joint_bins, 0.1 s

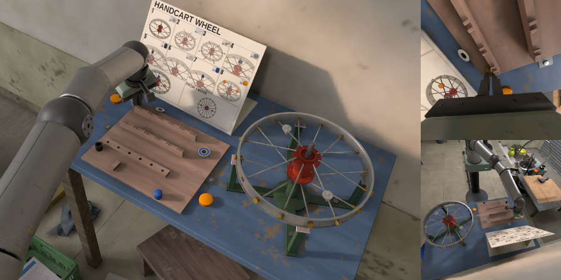R joints -19 82 -10 30 17 57 -56, 778 245 15, 17 15 -97, -91 39 -10, 6. Torso joints 548. Camera 37 -334 916, 61 26 -75, 48 -87 9

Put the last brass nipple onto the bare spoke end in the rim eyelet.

128 127 128 129 128 128 128 14 128
